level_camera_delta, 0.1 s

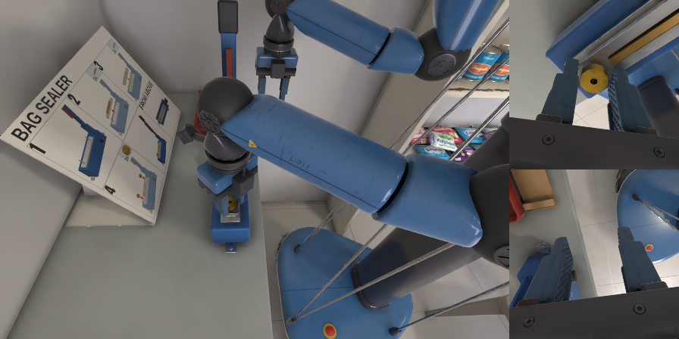R 66 372 582, 0 100 0, 100 0 6, 46. L -26 414 270, 0 100 0, 70 0 71, 32. Base. Camera 518, 4 76 65, 100 -5 0

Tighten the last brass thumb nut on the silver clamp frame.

R500500500500500500500 L500501500500500500468 B500500500
